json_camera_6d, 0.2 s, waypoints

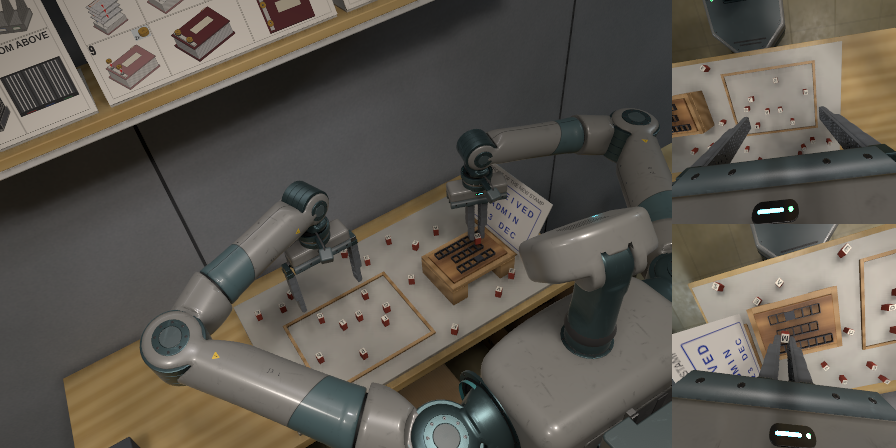R 347 22 1367, 17 71 69, -98 19 5, 13. L -13 144 1206, 17 70 69, -86 44 -24, 128. Base. Camera 1968, -17 -71 -69
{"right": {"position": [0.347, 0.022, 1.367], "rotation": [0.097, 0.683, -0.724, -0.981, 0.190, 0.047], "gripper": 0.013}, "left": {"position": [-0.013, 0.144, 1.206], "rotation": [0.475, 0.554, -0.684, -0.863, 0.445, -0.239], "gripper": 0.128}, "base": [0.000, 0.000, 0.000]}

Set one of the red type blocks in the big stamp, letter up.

{"right": {"position": [0.323, 0.040, 1.367], "rotation": [0.413, 0.583, -0.700, -0.896, 0.397, -0.198], "gripper": 0.008}, "left": {"position": [-0.013, 0.144, 1.206], "rotation": [0.475, 0.553, -0.684, -0.863, 0.445, -0.239], "gripper": 0.128}, "base": [0.000, 0.000, 0.000]}
